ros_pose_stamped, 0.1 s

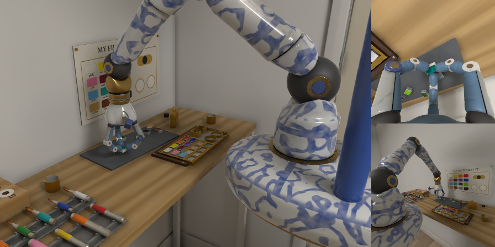R 546 110 37, 1 0 -100, 90 44 1, 17, tips 0 -18 133, 12 7 132, -15 10 133. Base. Camera -77 761 474, 49 -79 -37, -85 -53 1
pose: {position: {x: 0.5461, y: 0.1102, z: 0.0369}, orientation: {x: 0.530, y: 0.848, z: 0.001, w: 0.005}}
gripper: {position: 0.0173}
thumb: {thumb_x: 0.0000, thumb_y: -0.0178, thumb_z: 0.1327}
index: {index_x: 0.0125, index_y: 0.0071, index_z: 0.1318}
middle: {middle_x: -0.0150, middle_y: 0.0097, middle_z: 0.1329}
base: {forward: 0.0000, left: 0.0000, turn_left: 0.000}

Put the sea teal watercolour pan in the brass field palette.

pose: {position: {x: 0.5022, y: 0.0696, z: 0.0408}, orientation: {x: 0.523, y: 0.852, z: -0.001, w: 0.004}}
gripper: {position: 0.0024}
thumb: {thumb_x: 0.0000, thumb_y: -0.0154, thumb_z: 0.1314}
index: {index_x: 0.0120, index_y: 0.0068, index_z: 0.1309}
middle: {middle_x: -0.0122, middle_y: 0.0073, middle_z: 0.1312}
base: {forward: 0.0001, left: 0.0000, turn_left: 0.000}
